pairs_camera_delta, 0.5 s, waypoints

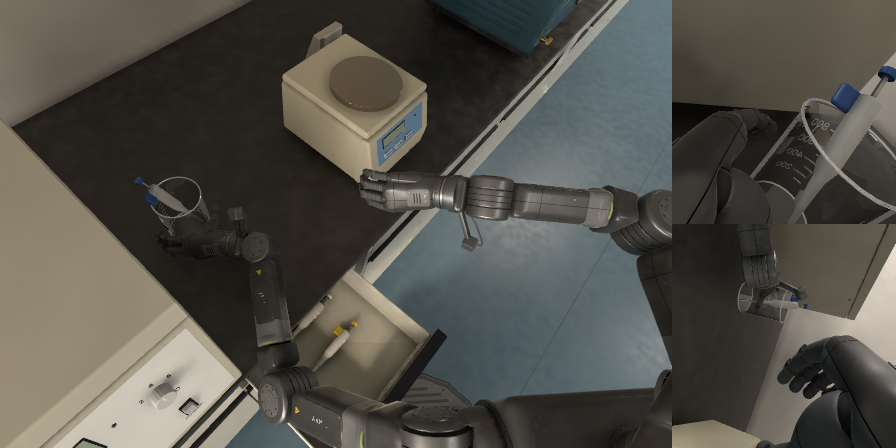R 98 -82 807, -33 -42 84, -93 30 -21, 56, tips 15 11 124, 21 82 125, 4 82 125, -12 82 122, -27 85 109. L -359 -7 952, -55 -51 66, 83 -46 33, 96, tips 15 24 117, 21 -117 117, 4 -118 118, -12 -119 114, -28 -112 96. Camera 1114, 8 -49 -87

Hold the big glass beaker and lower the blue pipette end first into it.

R: position x=+0 y=+0 z=+0 grip=-1 thumb thumb_x=+0 thumb_y=-1 thumb_z=+0 index index_x=+0 index_y=+0 index_z=+0 middle middle_x=+0 middle_y=+1 middle_z=+0 ring ring_x=+0 ring_y=+0 ring_z=+0 little little_x=+0 little_y=+0 little_z=+0 | L: position x=+45 y=+39 z=-60 thumb thumb_x=+0 thumb_y=+0 thumb_z=+0 index index_x=+0 index_y=+0 index_z=+0 middle middle_x=+0 middle_y=+0 middle_z=+0 ring ring_x=+0 ring_y=+0 ring_z=+0 little little_x=-1 little_y=-3 little_z=-3
